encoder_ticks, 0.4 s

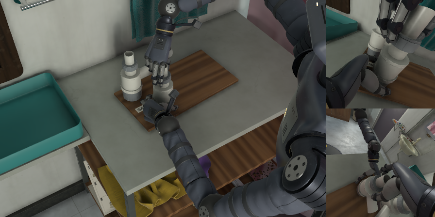R joints 109 55 -119 92 -45 56 114, 524 -233 178, 0 0 -100, 10 100 0, 68, tips 15 5 125, 24 88 126, 7 88 126, -10 41 66, -22 39 59. L joints 34 -2 -54 75 36 -35 56, 526 -229 40, -16 -80 -57, -98 20 0, 87, tips 15 4 124, 24 -97 126, 6 -97 125, -10 -41 64, -22 -40 57. Torso joints 667. Base. Camera 245 790 1165, 18 -65 -74, -97 -25 -1
3285,2677,692,3097,1534,2689,3346,68,15,5,125,24,88,126,7,88,126,-10,41,66,-22,39,59,2433,2028,1430,2902,2454,1655,2690,87,15,4,124,24,-97,126,6,-97,125,-10,-41,64,-22,-40,57,667,0,0,2048

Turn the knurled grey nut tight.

3345,2675,696,3094,1552,2738,3374,68,15,5,125,24,88,126,6,88,126,-10,41,66,-21,39,59,2433,2028,1430,2903,2454,1655,2690,86,15,4,124,24,-97,125,6,-98,126,-10,-40,66,-22,-40,59,667,0,0,2048
